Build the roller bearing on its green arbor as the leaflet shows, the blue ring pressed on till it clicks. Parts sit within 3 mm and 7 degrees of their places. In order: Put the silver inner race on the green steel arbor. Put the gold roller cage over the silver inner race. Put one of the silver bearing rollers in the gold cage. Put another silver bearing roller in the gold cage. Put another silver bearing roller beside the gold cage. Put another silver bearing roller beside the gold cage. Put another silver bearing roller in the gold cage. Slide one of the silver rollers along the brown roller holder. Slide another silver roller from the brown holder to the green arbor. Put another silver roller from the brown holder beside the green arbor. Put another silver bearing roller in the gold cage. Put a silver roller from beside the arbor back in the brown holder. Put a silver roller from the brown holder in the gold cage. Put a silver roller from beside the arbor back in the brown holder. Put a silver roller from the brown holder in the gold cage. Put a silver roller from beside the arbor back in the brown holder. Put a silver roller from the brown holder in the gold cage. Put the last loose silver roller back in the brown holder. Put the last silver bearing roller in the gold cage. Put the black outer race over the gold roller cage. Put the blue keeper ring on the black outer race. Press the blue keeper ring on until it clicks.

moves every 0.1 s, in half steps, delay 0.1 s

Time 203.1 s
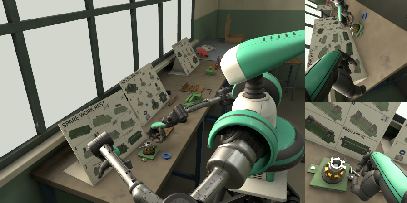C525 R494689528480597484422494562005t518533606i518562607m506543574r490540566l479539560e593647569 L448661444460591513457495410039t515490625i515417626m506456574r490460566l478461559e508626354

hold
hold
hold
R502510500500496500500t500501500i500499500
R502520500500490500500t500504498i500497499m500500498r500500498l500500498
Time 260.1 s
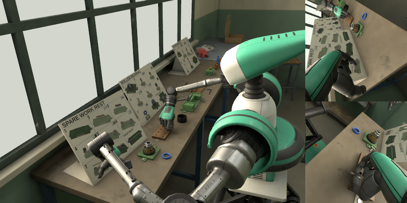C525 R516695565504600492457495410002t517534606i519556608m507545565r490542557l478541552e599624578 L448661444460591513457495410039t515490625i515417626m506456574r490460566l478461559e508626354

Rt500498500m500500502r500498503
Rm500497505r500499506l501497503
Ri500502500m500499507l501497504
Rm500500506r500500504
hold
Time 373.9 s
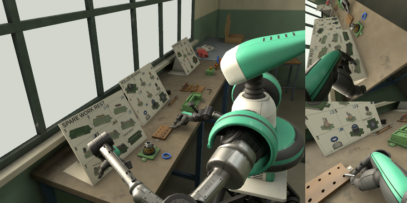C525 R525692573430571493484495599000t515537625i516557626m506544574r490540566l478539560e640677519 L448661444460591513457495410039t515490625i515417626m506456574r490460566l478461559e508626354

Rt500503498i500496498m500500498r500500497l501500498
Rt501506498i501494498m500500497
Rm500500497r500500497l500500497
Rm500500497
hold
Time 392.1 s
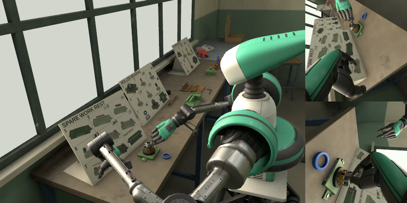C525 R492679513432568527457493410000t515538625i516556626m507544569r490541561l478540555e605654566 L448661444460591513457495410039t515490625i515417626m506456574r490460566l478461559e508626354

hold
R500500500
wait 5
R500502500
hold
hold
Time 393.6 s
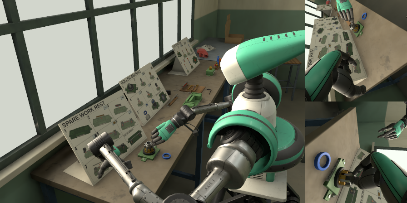C525 R492680513432568527457493410000t515538625i516556626m507544569r490541561l478540555e605655566 L448661444460591513457495410039t515490625i515417626m506456574r490460566l478461559e508626354

hold
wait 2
Rt501503499i500497499
R500498498t500501500i500499500
R500496498t500499500i500501500
R500494500t500498500i500502500
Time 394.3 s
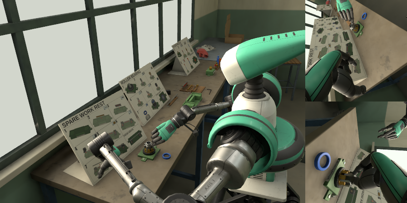C525 R492680512432568527457493410000t515537625i516557626m507544569r490541561l478540555e605655566 L448661444460591513457495410039t515490625i515417626m506456574r490460566l478461559e508626354

R500494500t500498500i500502500
R500494500t500497500i500503500
R500488500t500495500i499505500m500500502r500500502l500500501
R502480500t500496499i499503499m500499503r500499503l500500502
R509470496m500499503r500499503
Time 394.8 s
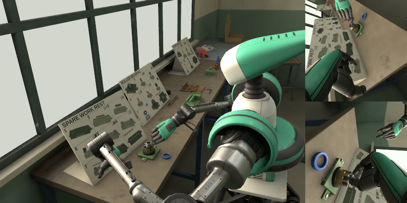C525 R492677513432568527457493410005t515533625i515561626m507543570r490541562l478540556e605654566 L448661444460591513457495410039t515490625i515417626m506456574r490460566l478461559e508626354

R516462493m500500502r500499503l500500502
R516466493m500500502r500500502
R513478494m499501502
R509490497r500500501
Rl501499501
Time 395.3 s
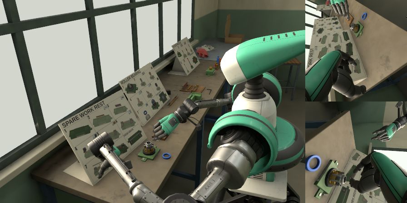C525 R496670511432568527457493410007t515531624i515562625m506543574r490540566l478540558e605652568 L448661444460591513457495410039t515490625i515417626m506456574r490460566l478461559e508626354

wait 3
Rt504502500i500504501m500500501
Rt526513497i499523501m500502517r500499505l500500501
Rt545531485i501551493m498527545r499509535l500499513
Rt544546469i509569476m496578543r494552553l492521540
Rt520553459i510551475m499604506r493596528l483564537
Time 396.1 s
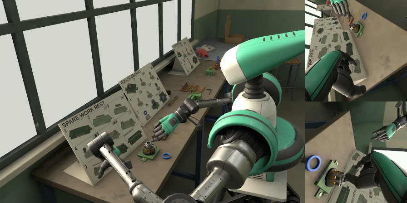C525 R496670511432568527457493410013t553552616i515601623m504558611r489542591l479538569e605652568 L448661444460591513457495410039t515490625i515417626m506456574r490460566l478461559e508626354

Rt494543465i509524483r494586498l481576512
Rt491523480i504507493r498546482l487556487
Rt495506495i501499501m501506495l495522487
Rt500492506i494477518m500479515r501494504l498504496
Rt494478513i491445527m499431519r502457516l503479512
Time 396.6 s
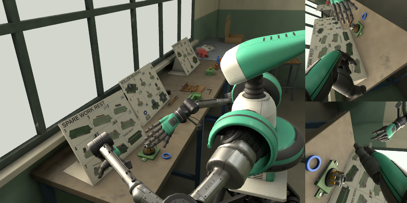C525 R496670511432568527457493410029t561601575i526639602m504651604r483638604l458618590e605652568 L448661444460591513457495410039t515490625i515417626m506456574r490460566l478461559e508626354

Rt482466511i493423519m501402486r505415497l513439508
Rt470459501i498435504m502423456r506418460l517428481
Rt472466493m503466457r505453452l514448460
Rt481478495i501485496l509483465
Rt492491496i500496499m500498493
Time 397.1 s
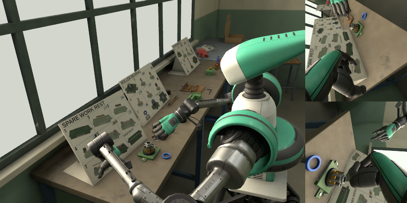C525 R496670511432568527457493410000t528551584i517551625m506544580r490541575l477539570e605652568 L448661444460591513457495410039t515490625i515417626m506456574r490460566l478461559e508626354

Rt498498499m500500496r500500494l500501494
R500498502496500497500t497498498i499502501r500500495
R496498509492498490500t498498499i500498500
R492498519485496481500i500499500m500500499
R491498527480494474500t499499499i500499500
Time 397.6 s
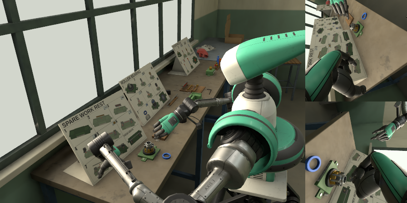C525 R495670512435572524457491410000t521544581i517548624m506543575r490540567l477539560e604650569 L448661444460591513457495410039t515490625i515417626m506456574r490460566l478461559e508626354

R490496531477494471500
R490496531475494471500
R491496529475492471500
R491496529477492471500
R490496531477494471500
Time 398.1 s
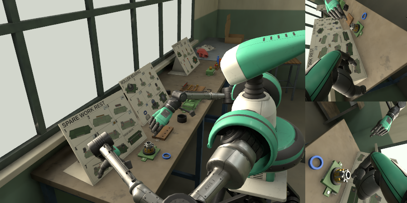C525 R494670519452588505459483410000t521544580i517547624m506543574r490540567l477539560e600646571 L448661444460591513457495410039t515490625i515417626m506456574r490460566l478461559e508626354

R488498530475494471500
R488500530475494471500
R488502530477494471500
R487512526478494474500
R486530520483494481500
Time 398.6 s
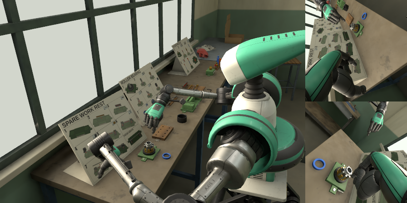C525 R491670526479596480459473413000t521544580i517547624m506543574r490540566l477539560e588647568 L448661444460591513457494410039t515490625i515417626m506456574r490460566l478461559e508626354

R485546514490496488500
R486552510
R489550504
R489544502
R494530501
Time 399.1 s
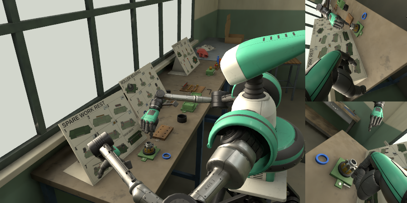C525 R488683529487596473459470414000t521544580i517547624m506543574r490540566l477539560e584651564 L448661444460591513457494410039t515490625i515417626m506456574r490460566l478461559e508626354

R498514502
hold
R500498500
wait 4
R500508498
R500518498
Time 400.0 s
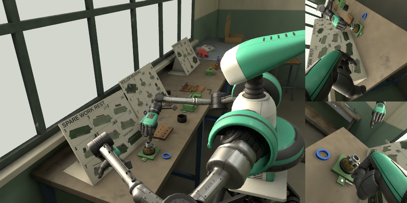C525 R488685529487596474459471414000t521544580i517547624m506543574r490540566l477539560e583652564 L448661444460591513457495410039t515490625i515417626m506456574r490460566l478461559e508626354

R501522496
R500520498
R500516498
R500512500
hold
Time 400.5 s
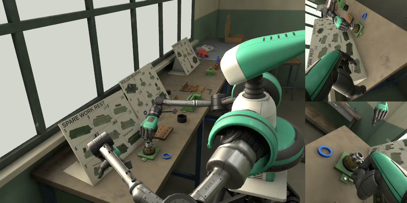C525 R488690528487596474459471414000t521544580i517547624m506543574r490540566l477539560e584653563 L448661444460591513457495410039t515490625i515417626m506456574r490460566l478461559e508626354

hold
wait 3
R502500500
R502500502498502498500
R503502505
R503502505500500500500
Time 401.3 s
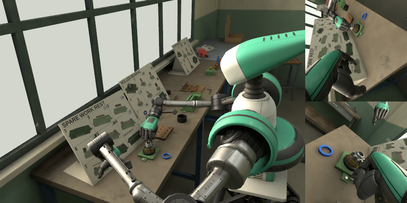C525 R488691529488596473458471414000t521544580i517547624m506543574r490540566l477539560e584654562 L448661444460591513457495410039t515490625i515417626m506456574r490460566l478461559e508626354

R502504502
R502504502
R502506502
R501506504
R499508504
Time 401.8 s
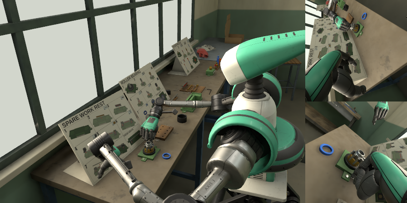C525 R488692530487596473458471414000t521544580i517547624m506543574r490540566l477539560e584654562 L448661444460591513457495410039t515490625i515417626m506456574r490460566l478461559e508626354

R502502498i500502501
hold
R502502498
hold
Ri500499500
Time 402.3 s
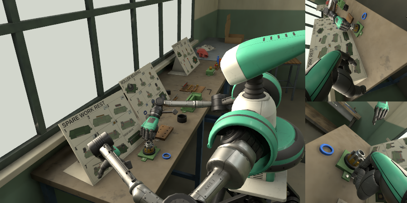C525 R488692529487596473458471414000t521544580i517549625m506543574r490540566l477539560e584654563 L448661444460591513457495410039t515490625i515417626m506456574r490460566l478461559e508626354

hold
R504504501
R506502503i500499500
R505502505
R505502507
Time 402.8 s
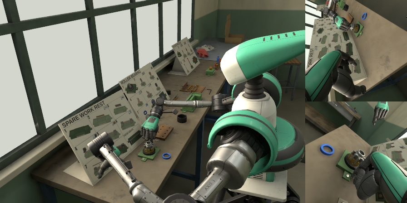C525 R489692530487596474458471414000t521544580i517549625m506543574r490540566l477539560e585654563 L448661444460591514457495410039t515490625i515417626m506456574r490460566l478461559e508626354

R505502507
R503502507i500499500
R503502505
R505502505i500497499
R505502505
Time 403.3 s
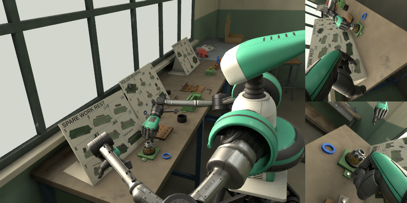C525 R490692532487596473458471414000t521544580i517548625m506543574r490540566l477539560e586653563 L448661444460591514457495410039t515490625i515417626m506456574r490460566l478461559e508626354

R503500505
R502498502
R500494500
R497492495
R494492491i500501500
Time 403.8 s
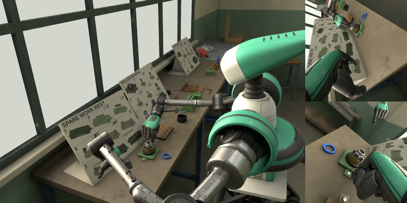C525 R490691532488596474458471414000t521544580i517547624m506543574r490540566l477539560e586653564 L448661444460591513457495410039t515490625i515417626m506456574r490460566l478461559e508626354

R492496486
R494498487
R496500491i500502501
R499500496i500502501
hold
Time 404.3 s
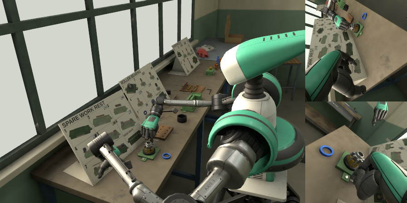C525 R489690530488596474458471414000t521544580i518546624m506543574r490540566l477539560e585653563 L448661444460591513457495410039t515490625i515417626m506456574r490460566l478461559e508626354

Ri499501500
hold
hold
R500502500i500502501
R496506497i500502501
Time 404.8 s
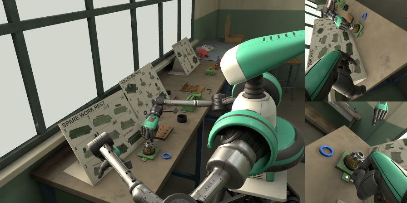C525 R489690529488596474458471414000t521544580i518546624m506543574r490540566l477539560e585654563 L448661444460591513457495410039t515490625i515417626m506456574r490460566l478461559e508626354

R496508497
R498508500
R499506504
R501504504
R499504504
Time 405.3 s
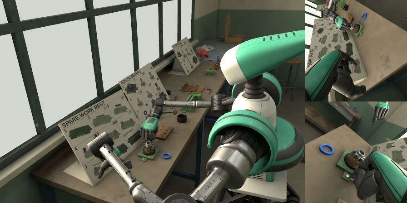C525 R488692530488596473458471414000t521544580i518547624m506543574r490540566l477539560e584654562 L448661444460591513457495410039t515490625i515417626m506456574r490460566l478461559e508626354

R497504504
R493504503
R493506503
R493506503
R491502504
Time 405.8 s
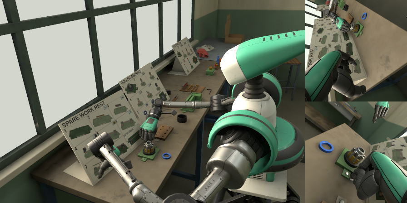C525 R487694530488596473458471414000t521544580i518547624m506543574r490540566l477539560e583654561 L448661444460591513457495410039t515490625i515417626m506456574r490460566l478461559e508626354

R493500507
R498500510
R502498511
R504498511
R504498511
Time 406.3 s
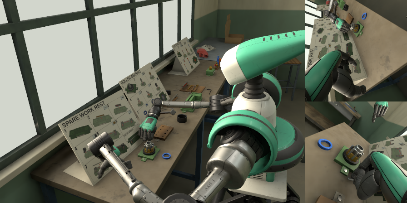C525 R486694533488596474458471414000t521544580i518547624m506543574r490540566l477539560e582654561 L448661444460591513457495410039t515490625i515417626m506456574r490460566l478461559e508626354

R504500511
R504500511
R504500511
R503500509500498502500
hold
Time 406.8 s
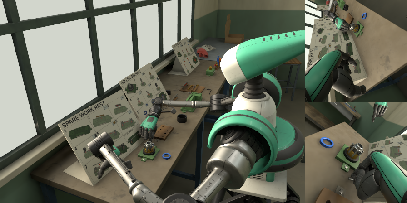C525 R487694535488596474458471414000t521544580i518547624m506543574r490540566l477539560e582654562 L448661444460591513457495410039t515490625i515417626m506456574r490460566l478461559e508626354

R500498498500500500500
R500498498
hold
hold
R500488500
R500476500502498500500
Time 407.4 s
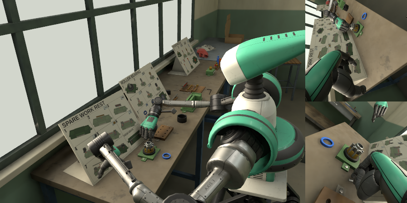C525 R487694535487596474459471414000t521544580i518547624m506543574r490540566l477539560e582654562 L448661444460591513457495410039t515490625i515417626m506456574r490460566l478461559e508626354

R500464502507494497500
R501458504511488496500
R503458507515482495500
R502462511520478493500
R502462511521476494500
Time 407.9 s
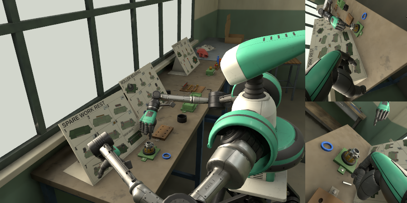C525 R488685537491598480465478409000t521544580i518547624m506543574r490540566l477539560e579649563 L448661444460591513457495410039t515490625i515417626m506456574r490460566l478461559e508626354

R502464511520478493500
R503470509515482495500
R503478507511486496500
R501488504507492497500
hold
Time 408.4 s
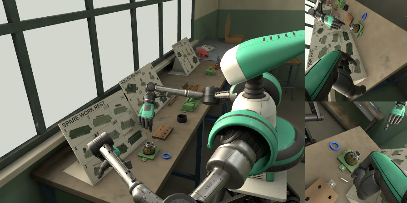C525 R488677540499600494483494402000t521544580i518547624m506543574r490540566l477539560e571642563 L448661444460591513457495410039t515490625i515417626m506456574r490460566l478461559e508626354

R500500500
hold
Ri499501500
Rt500501508i498509503
Rt498492529i497528505
Rt496468542i497545502l501500500
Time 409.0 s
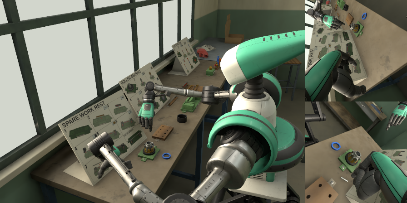C525 R488677540499600495483495402000t520544592i516557627m506543574r490540566l477539560e571642563 L448661444460591513457495410039t515490625i515417626m506456574r490460566l478461559e508626354

Rt495449532i499546497
Rt497456513i501533495l501500500
Rt499474500
Rt500490498
hold
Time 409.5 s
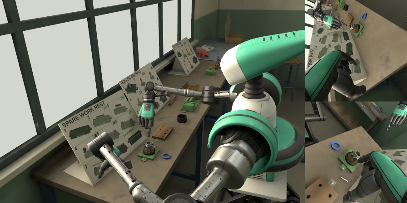C525 R488677540499600495483495402070t515490624i516605624m506543574r490540566l478539560e571642563 L448661444460591513457495410039t515490625i515417626m506456574r490460566l478461559e508626354

hold
Rt500506501i500497501
R500500500500502500500t500512501i500492501
Rt500514500i500489501
Rt499512495i499488499
Rt499511489i499487490
Rt500511484i500486483
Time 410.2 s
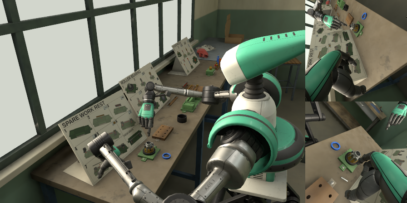C525 R488677540499600495482495402049t515504623i515593625m506543574r490540566l478539560e571642563 L448661444460591513457495410039t515490625i515417626m506456574r490460566l478461559e508626354

Rt501509487i501489485
R500500500t502511493i502490493
R500504498t501511497i501490498
R500506498t501511499i501489500
R500508498t501508500i501495500
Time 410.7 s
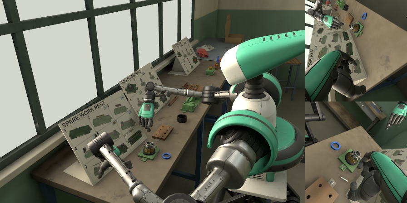C525 R488678540499600495482495402018t517524606i517570608m506543574r490540566l478539560e571642563 L448661444460591513457495410039t515490625i515417626m506456574r490460566l478461559e508626354

R498508500i501495500e500496502
R498512500t500503500
R498512500t500499498i501493497m500500499r500500499l501500499
R498514498t500497500i500499500m500501500l501500500
R498514498t500500499i500499500
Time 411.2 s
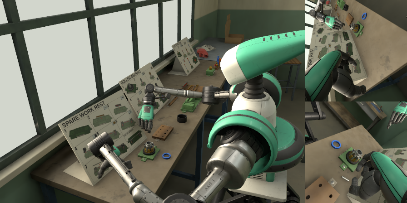C525 R488680539499600495482495402008t517530606i518561606m506543573r490540566l479539559e571642563 L448661444460591513457495410039t515490625i515417626m506456574r490460566l478461559e508626354

R498516498t501509497i501493497m500500499r500500498l500500499
R498516498t500501500i500501500m500500501r500500501l500499500
R498516498t500499501m500500501r500500501l500500501
R498518498i499505502l500500501
R498518498
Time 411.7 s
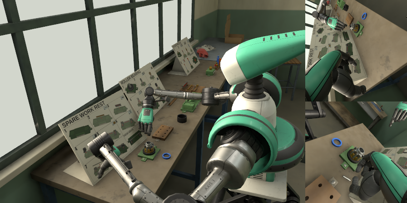C525 R487684539499600495482495402006t518531605i518561607m506544574r490540566l479539560e571644562 L448661444460591513457495410039t515490625i515417626m506456574r490460566l478461559e508626354

R500516498
R498514498
R498512498
R498510498
R498510500
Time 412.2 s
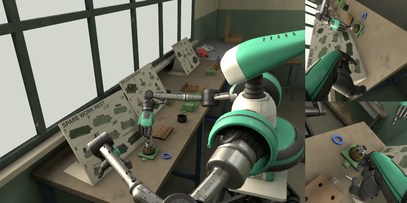C525 R487689538499600495482495402008t518531606i518563608m506544574r490540566l479539560e570645561 L448661444460591513457495410039t515490625i515417626m506456574r490460566l478461559e508626354

R498508500
R500506500
R500504498
R500504500
hold
